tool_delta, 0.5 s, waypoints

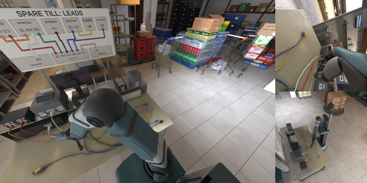R -457 637 261, -25 86 45, -96 -15 -26, 14, tips 15 26 124, 15 67 125, 6 43 74. Base. Head -28 42. Camera 766, 0 67 74, 100 0 0

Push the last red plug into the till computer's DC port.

R429319519528517553501t500500500i500500500m500500500
